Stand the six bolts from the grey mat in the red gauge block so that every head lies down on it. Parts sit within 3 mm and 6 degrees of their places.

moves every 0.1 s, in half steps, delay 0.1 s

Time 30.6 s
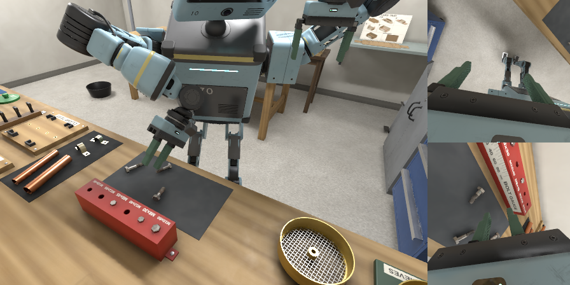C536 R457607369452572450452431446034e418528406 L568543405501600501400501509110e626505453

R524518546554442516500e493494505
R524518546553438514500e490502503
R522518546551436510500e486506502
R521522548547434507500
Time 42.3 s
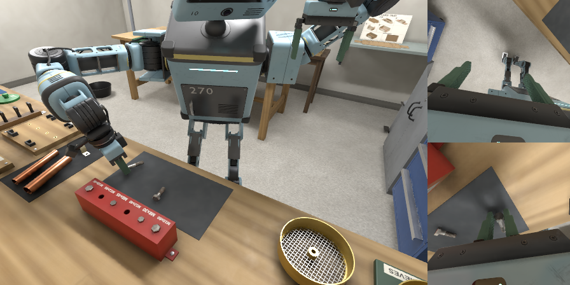C536 R432624383519597515435500576021e372558431 L568543405501600501400501509110e626505453

R499436449465494531500
R499436439456494538500
R497438435451494543500
R497440435451494547500
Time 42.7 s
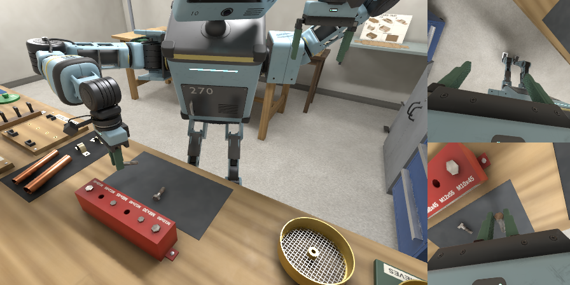C536 R432611372495599490432504573021e376550427 L568543405501600501400501509110e626505453

R497446437450494549500
R497448435450494551500e550466461
R498450433450496551500e556464460
R500452433450496551500
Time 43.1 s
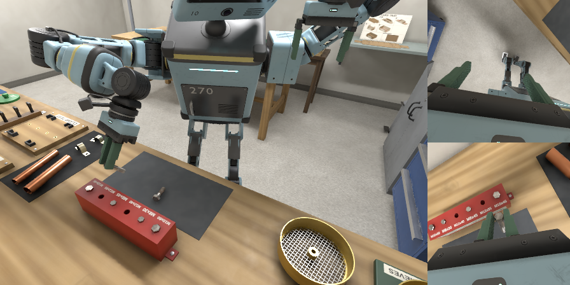C536 R431599358462580454427504568021e385542419 L568543405501600501400501509110e626505453

R499462439457496546500
R499476449466498539500
R499492467476500527500
R498502486483500518500
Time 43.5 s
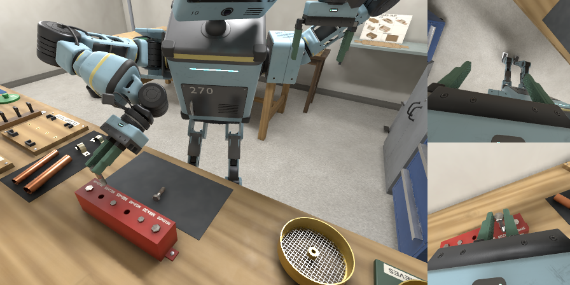C536 R431591344442545432424500565021e397539411 L568543405501600501400501509110e626505453

R499504496
hold
R500500500500500500500
R500500500
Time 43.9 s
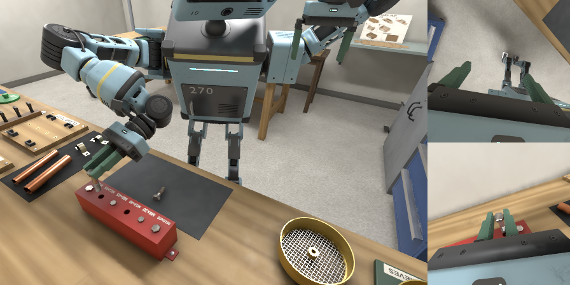C536 R431591342439535429424499565021e400540409 L568543405501600501400501509110e626505453

R500502500
R500510500498500500500
R500520498
R500522498
R500520500
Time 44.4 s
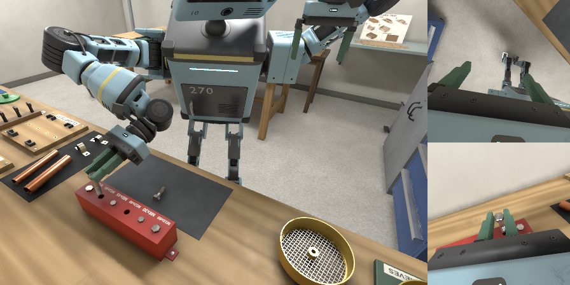C536 R431594342439534429424499565021e400541408 L568543405501600501400501509110e626505453

R500518500
R500520500
R500522500e507506495
R500524500
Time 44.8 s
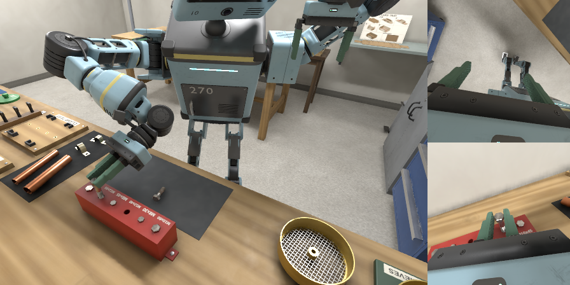C536 R431598342439534429424499565021e401544407 L568543405501600501400501509110e626505453

R502528500
R500534500
R500534500
R500530500
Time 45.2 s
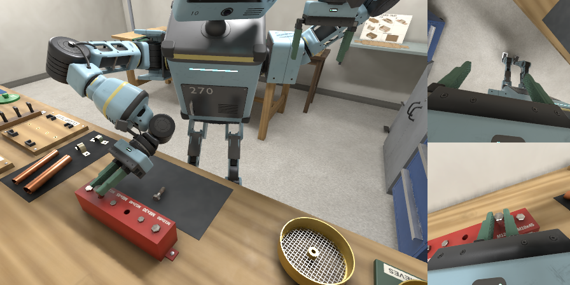C536 R431605342439534429424499565021e402547406 L568543405501600501400501509110e626505453

R500520500
R500510500
hold
R500502500
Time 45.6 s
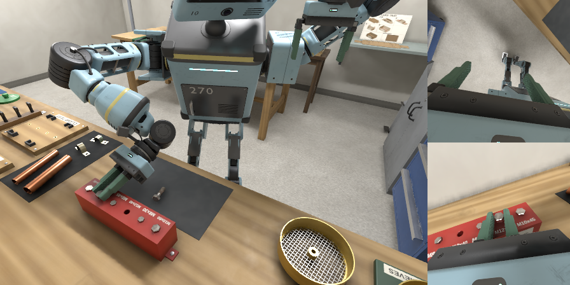C536 R431609342439534429424499565021e403550405 L568543405501600501400501509110e626505453

hold
hold
R500502500500500498514
hold
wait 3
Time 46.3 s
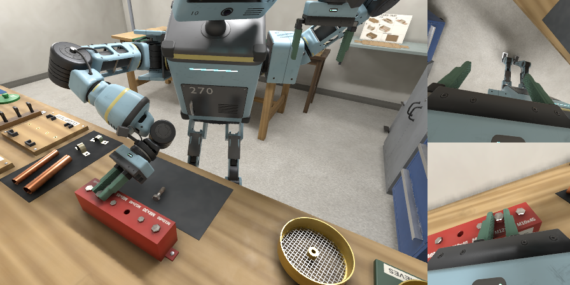C536 R431609342439534429424500565021e403550405 L568543405501600501400501509110e626505453

hold
hold
hold
R501496504504500499500
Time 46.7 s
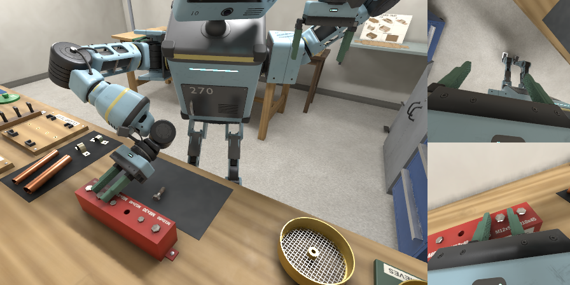C536 R431609342439534428424500565034e403550405 L568543405501600501400501509110e626505453

R507486509508500497500
R517476511515500494500
R528476514528500488500e501466506
R538484516541498482500
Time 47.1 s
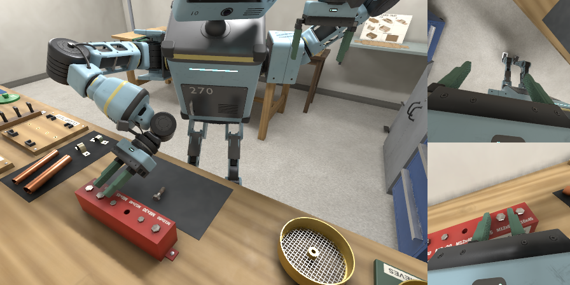C536 R434605344440543432424496565035e402548406 L568543405501600501400501509110e626505453

R546496517554496476500
R548506515561492471500
R547514513562490467500
R545520513562488467500
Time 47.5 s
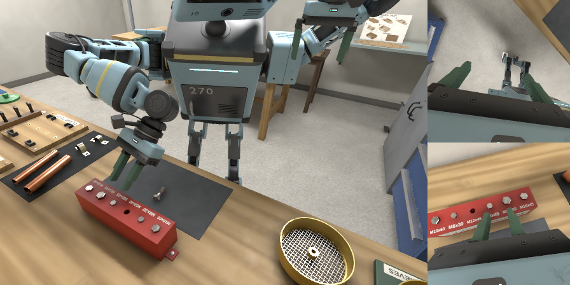C536 R444605348455577455419486558035e402543407 L568543405501600501400501509110e626505453

R543522512562486465500
R543528512560486462500
R543532512556486460500
R541536512550486461500
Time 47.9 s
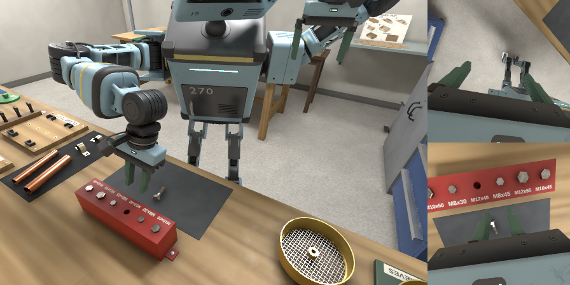C536 R453610350482598493411487543035e404549404 L568543405501600501400501509110e626505453

R537536511541488466500
R527532510532492474500
R515524506521494481500
R505516505512496490500
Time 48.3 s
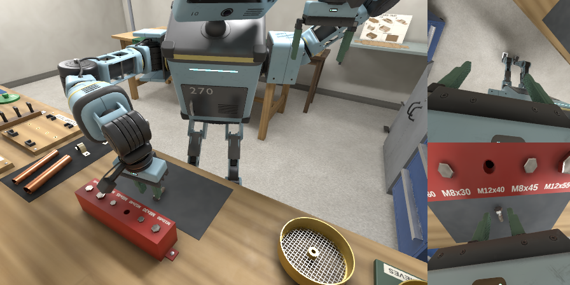C536 R460617352505598522406497533035e410558401 L568543405501600501400501509110e626505453

hold
R500500500500500498500
R500500500
hold
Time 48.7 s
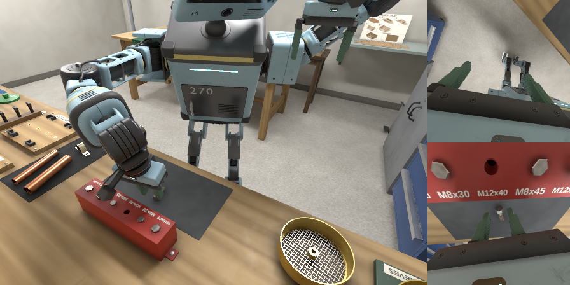C536 R461619353509596525405500532035e410561401 L568543405501600501400501509110e626505453

R502512502
R503530507500498500500
R503538510
R503530508
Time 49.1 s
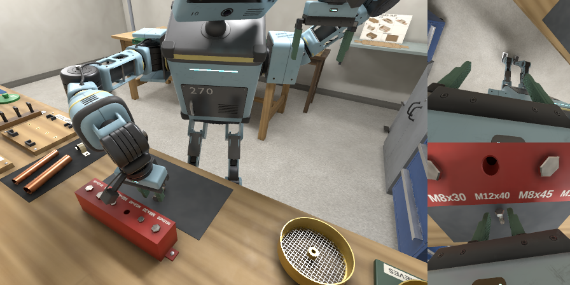C536 R461623354508596525405500531035e410562401 L568543405501600501400501509110e626505453

R501518504
R502512502
R500508502
hold
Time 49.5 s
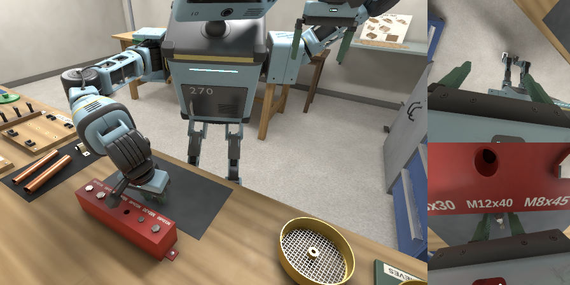C536 R461627355508596525405500531035e409565401 L568543405501600501400501509110e626505453

R500500500
R500498500500500500465
hold
R500500500
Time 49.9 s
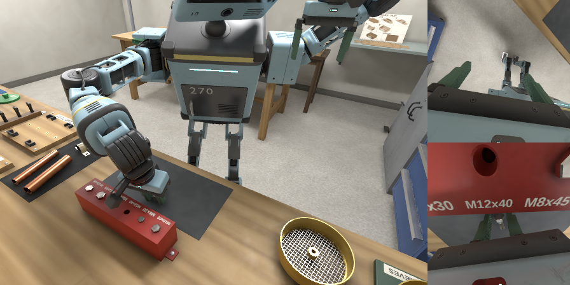C536 R461627355508596525405500531023e409565401 L568543405501600501400501509110e626505453

hold
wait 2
R498488498495502505500
R497472493488502510500e500468498
R494454485481506517500
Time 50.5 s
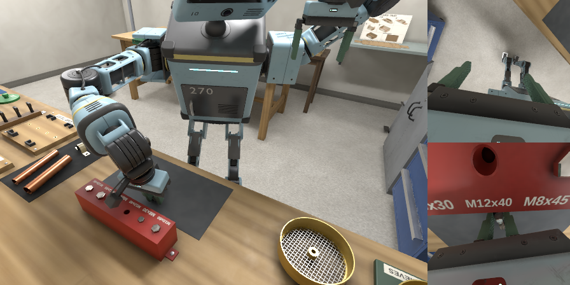C536 R461626355507597524405499532021e409564401 L568543405501600501400501509110e626505453

R489446476472508524500
R486442470461510531500
R483438465452512535500
R483442463448514539500
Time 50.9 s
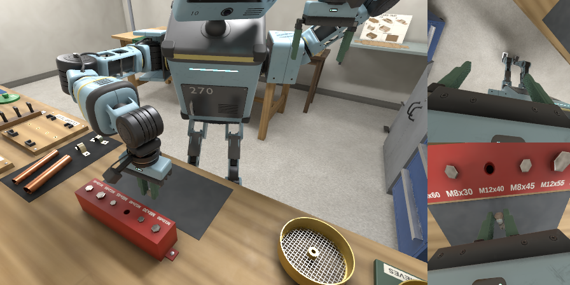C536 R459615350490599503408490538021e409553402 L568543405501600501400501509110e626505453

R483448465444514538500
R483452465440512536500
R481454463438512533500
R481458463438510533500
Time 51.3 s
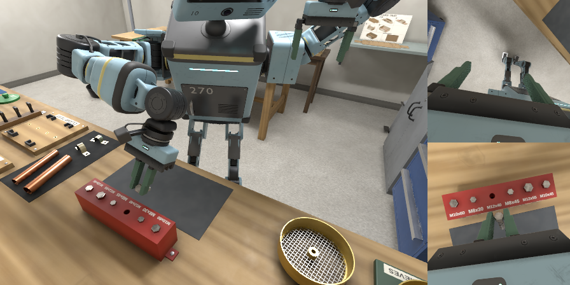C536 R455603342462585465416484553021e412543402 L568543405501600501400501509110e626505453

R483460463439508531500
R485468465444506526500e529490494
R486480472453504519500e527500492
R490494482466502513500e517510492
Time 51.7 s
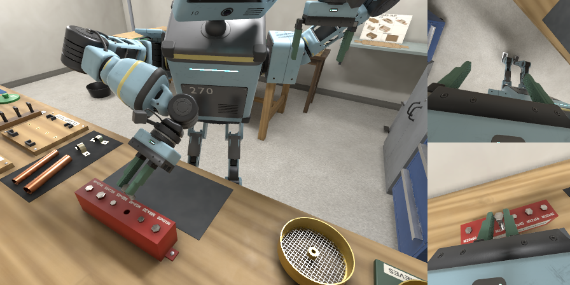C536 R451595334443551436423493563021e418539401 L568543405501600501400501509110e626505453

R495504491480500509500e513510494
R499506496491500505500
R500500498
hold
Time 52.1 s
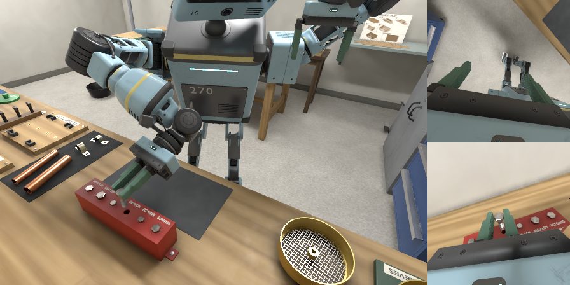C536 R450595331439535429424498565021e421541400 L568543405501600501400501509110e626505453

hold
R500512500
R500522500500500502500
R502524500
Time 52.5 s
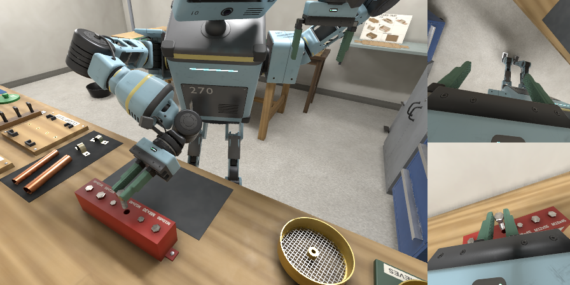C536 R450596331439535429424498565021e421541400 L568543405501600501400501509110e626505453

R502520500
R500518500
R500518500
R500524500
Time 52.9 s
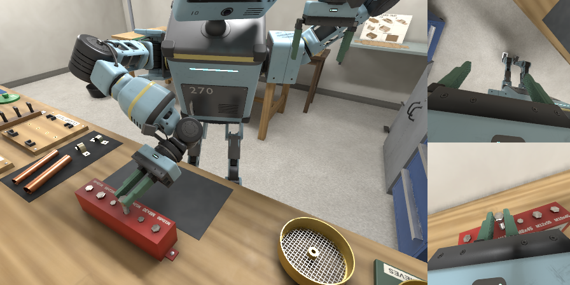C536 R450601331439534429424498565021e422544399 L568543405501600501400501509110e626505453

R500528500
R500528500
R500526500
R500520500
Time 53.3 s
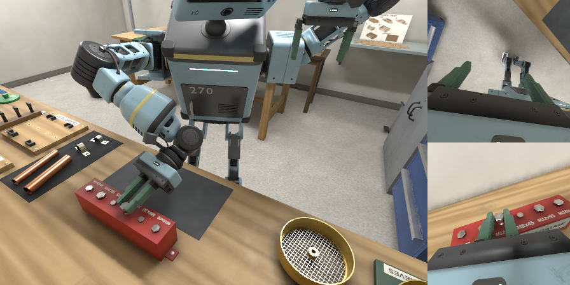C536 R450607331439534429424498565021e423548398 L568543405501600501400501509110e626505453

R500510500
R500504500
R500502500
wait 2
R500502500500500500511
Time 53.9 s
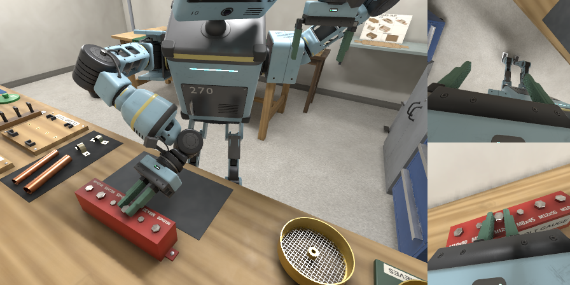C536 R450609331439534429424498565021e424550398 L568543405501600501400501509110e626505453

hold
hold
hold
R504492501
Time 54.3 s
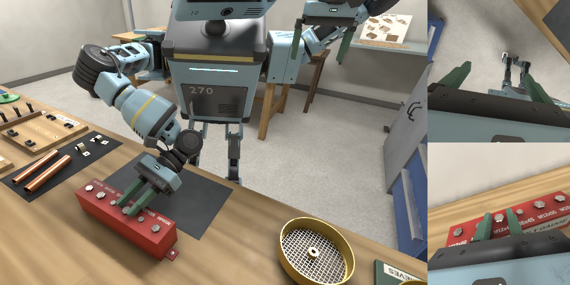C536 R450609331438534429424498565031e424550398 L568543405501600501400501509110e626505453

R505472505
R510450518500500500540e497462508
R517434533500500500540e499452510
R530436547500500500535e501456510
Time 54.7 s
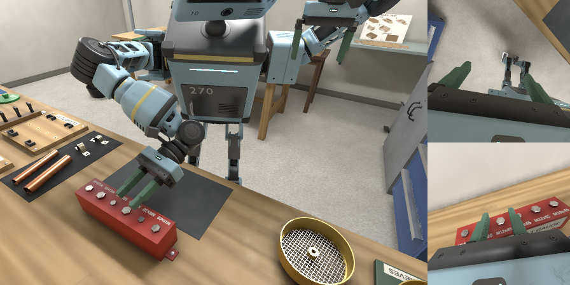C536 R452601334439534428424498564047e423546398 L568543405501600501400501509110e626505453

R536450560e519452509
R536472560e527454508
R528486545e529464506
R516498527e522480503
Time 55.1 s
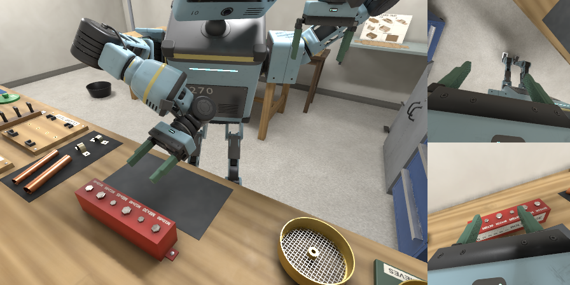C536 R459592346439534428423498564075e426535401 L568543405501600501400501509110e626505453

R506498511
hold
hold
hold
